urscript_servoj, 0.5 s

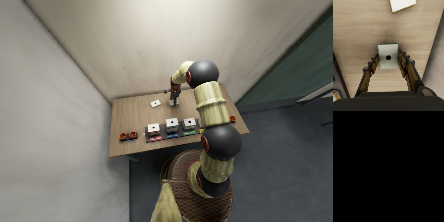R joints -14 30 33 80 0 38 88, 632 156 858, 0 0 -100, 96 27 0, 57. Torso joints 249. Camera 47 197 1722, 49 2 -87, 5 -100 0
servoj([-0.2506, 0.5197, 0.5699, 1.3908, 0.0062, 0.6561, 1.5399])
rq_move(144)
set_torso([0.249])

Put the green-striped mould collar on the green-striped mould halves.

servoj([-0.2147, 0.2364, 0.5953, 1.6346, 0.0070, 0.6728, 1.5250])
rq_move(163)
